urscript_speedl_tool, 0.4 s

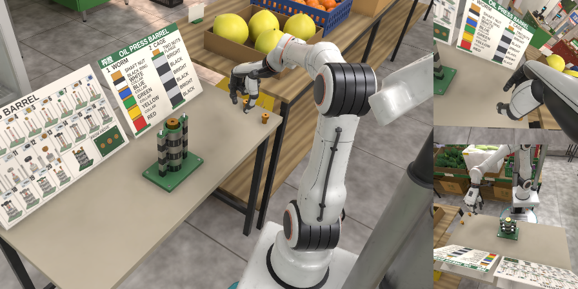R 130 805 1103, -6 100 -5, -60 0 80, 22, tips 21 35 176, 22 96 177, 9 62 104, -14 57 93, -30 56 84. Base. Camera 959, 4 67 74, 100 -6 0

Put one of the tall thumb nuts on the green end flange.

speedl(in_tool([-0.156, 0.005, 0.040, 0.03, -0.07, -0.67]), a=5)
rq_move(207)
set_thumb([0.000, 0.000, 0.000])
set_index([0.000, 0.000, 0.000])
set_middle([0.000, 0.000, 0.000])
set_ring([0.000, 0.000, 0.000])
set_little([-0.001, 0.000, 0.004])
set_base([0.000, 0.000, 0.000])
